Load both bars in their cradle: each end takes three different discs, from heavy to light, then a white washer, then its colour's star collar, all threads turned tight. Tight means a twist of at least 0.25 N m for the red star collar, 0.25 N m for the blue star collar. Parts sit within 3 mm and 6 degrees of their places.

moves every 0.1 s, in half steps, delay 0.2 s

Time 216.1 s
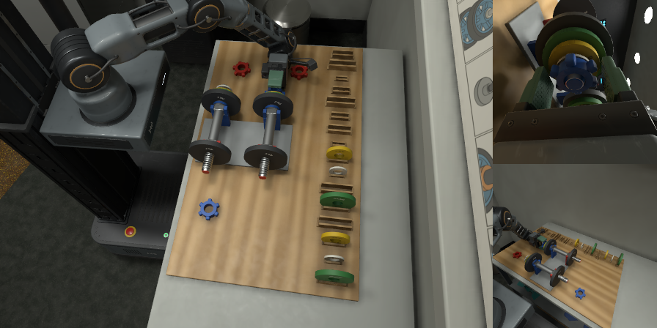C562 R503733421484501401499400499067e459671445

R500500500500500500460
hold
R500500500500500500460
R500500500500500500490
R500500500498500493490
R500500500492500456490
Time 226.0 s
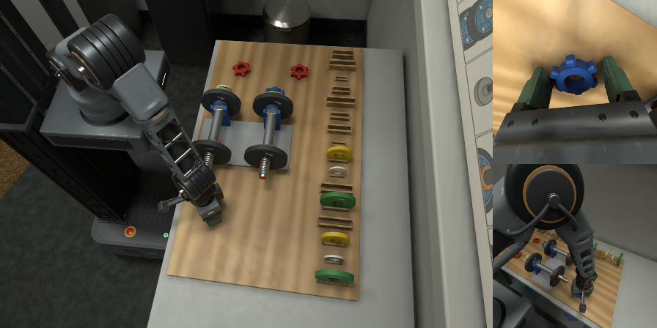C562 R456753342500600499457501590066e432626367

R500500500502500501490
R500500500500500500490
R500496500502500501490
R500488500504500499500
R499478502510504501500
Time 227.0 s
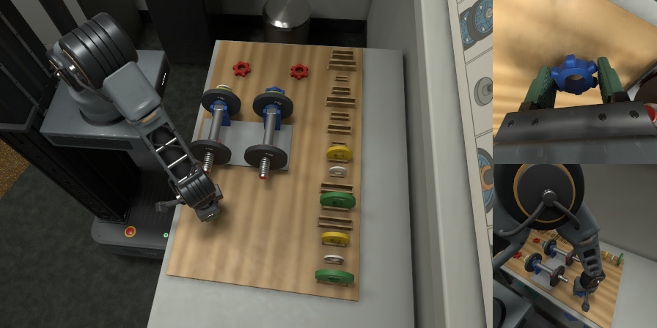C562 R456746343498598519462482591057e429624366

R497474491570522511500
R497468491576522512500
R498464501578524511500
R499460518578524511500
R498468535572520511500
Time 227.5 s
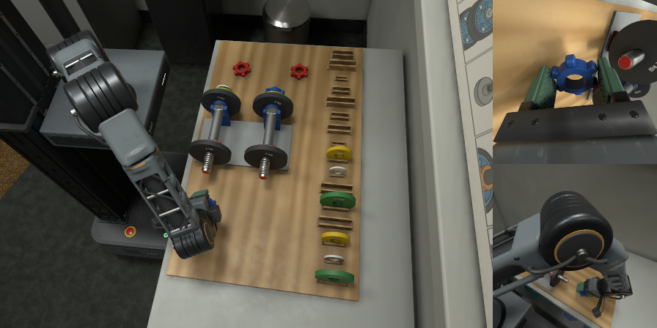C562 R456739341498569573481428567057e427637353

R499480544564518511500
R501492546553516510500
R501496544544514507500
R500498540534510506500
R502498536524508505500
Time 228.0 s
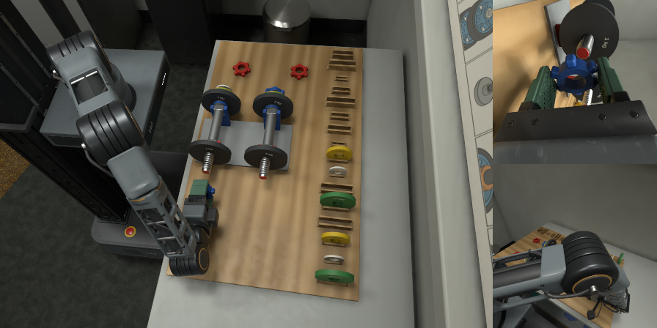C562 R455733351509519598496402520057e426653345

R503498530518506503500
R504496522514504502500
R502498513510502501500
hold
hold
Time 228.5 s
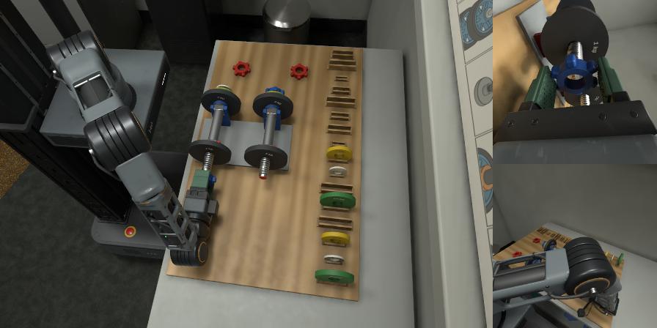C562 R456733358515501599500400501057e428658344

hold
R501498502
R502498507
R502500509
R501500511
R501500511
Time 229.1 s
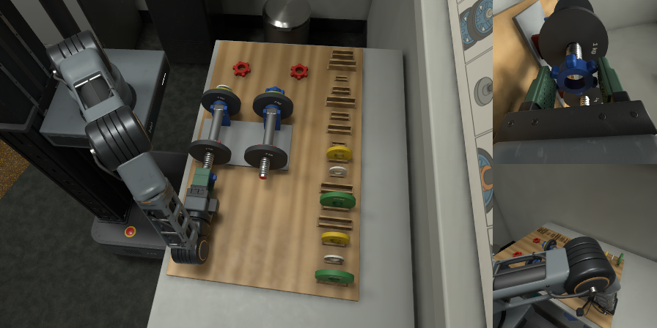C562 R456733360515500599499400500057e428658344

R501498511
R502498509
R503498511
R504498514
R503498511
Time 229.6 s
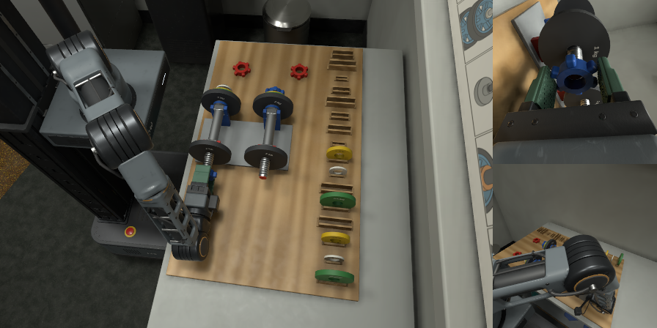C562 R456733362515500599500400500057e429657345

R503498511
R503498511
R503500509500500500513
hold
hold
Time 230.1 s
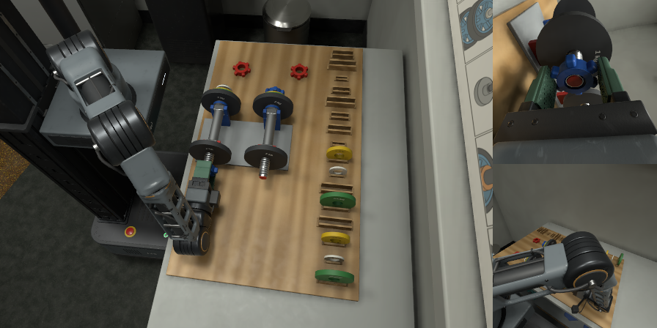C562 R457733365515500599500400500057e430656346

hold
hold
hold
hold
hold
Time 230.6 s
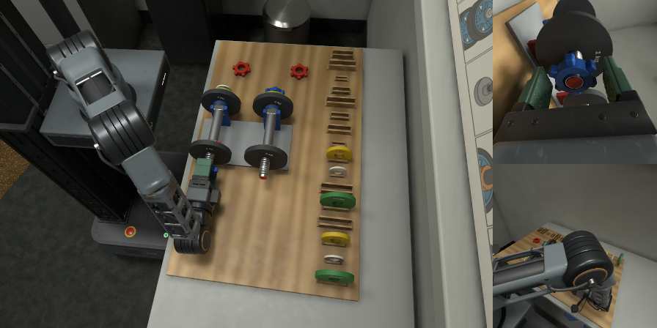C562 R457733365515500599500400500070e430656346

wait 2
R498500491498500501500
R498502480491500502500
R494504471480500502500
R494502465467500505468
R495492461454500507500
R496480459443500508500
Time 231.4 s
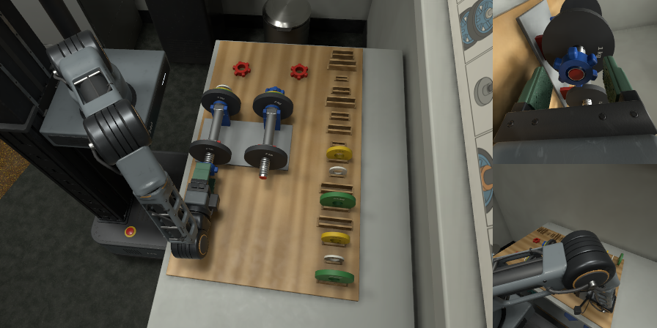C562 R456733361515510598501400509070e429654346

R496470465433500509500
R497462476426500511500
R498458493423498512500
R502460509426498511500
R504466522428498510500
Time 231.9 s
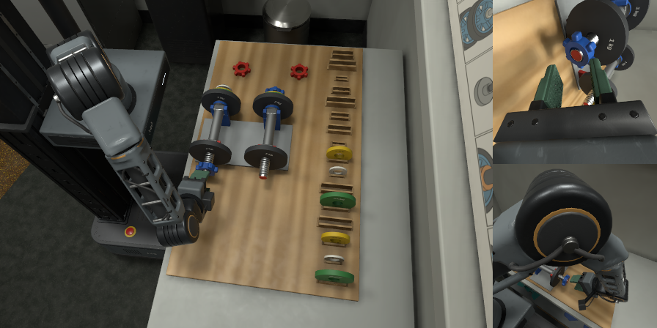C562 R456727352512562577510422562038e423631355

R505476533434500509500
R505490539443500508500
R506506542452500506500
R505520533460500507500
R504528522467500505500
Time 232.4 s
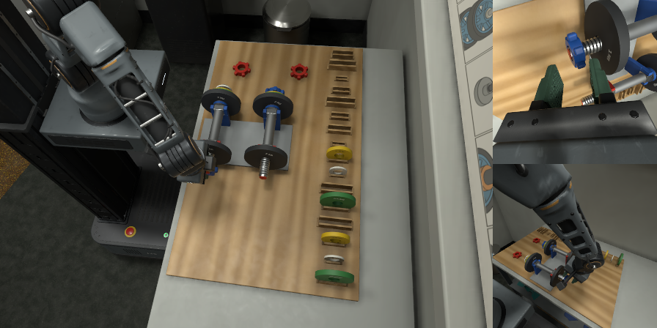C562 R457720359505594534514466593038e417608381

R502530509474500505500
R500528500478500504500
R499522496483500501500
R501516498489500501500
R500508500494500500500
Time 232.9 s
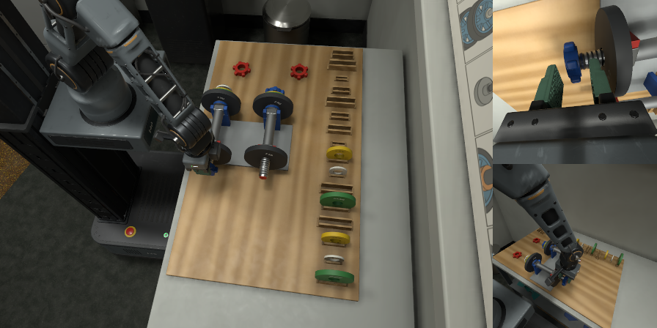C562 R457727364501600505516495599038e419606388

hold
hold
R500500500500500500462
hold
hold
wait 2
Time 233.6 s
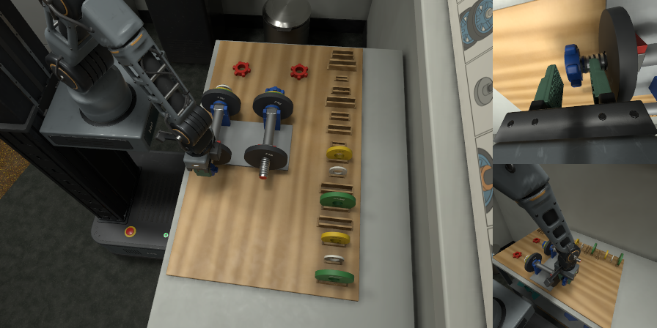C562 R458729364501600500516500599038e421607389

hold
hold
hold
hold
hold
R499500498
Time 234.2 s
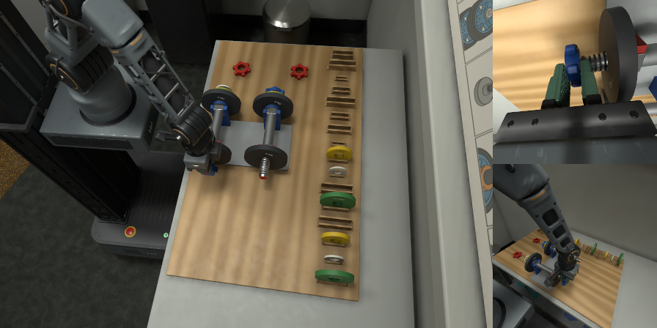C562 R458729364501600500516500599018e421607389

R497500491501500502500
R495500482500500506500
R492500470502500513500
R488498463502500520500
R491486468502500520500
R499468481502500515500
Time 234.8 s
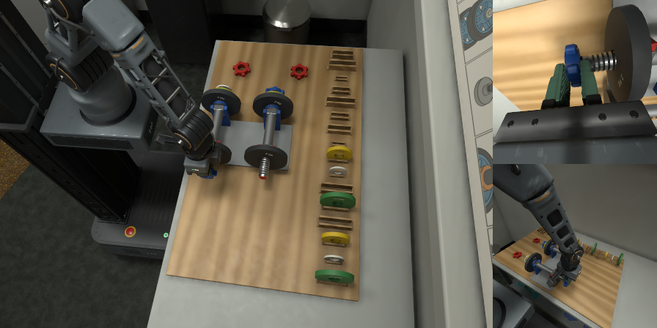C562 R457729360496600501515500599018e421608387

R505444510501500517500
R509424534502500521500
R512412558503500524500
R516412572505500526500
R518418585505500526500
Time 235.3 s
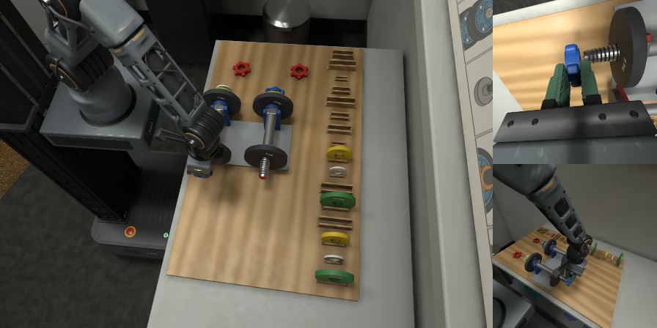C562 R456718359479598503516500599018e420606389

R522430594505500526500
R522450607505500525500
R524470614506500523500
R525490618504500520500
R524508620503500518500
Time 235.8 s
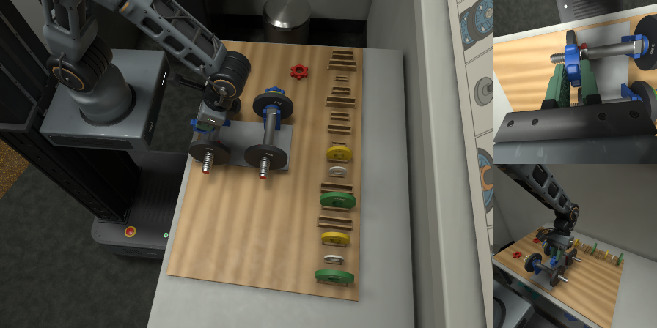C562 R461700379459591506515501599018e418603400

R522524620504502516500
R523534618504502514500
R524544616503500511500
R523552611503500509500
R519564602504502507500
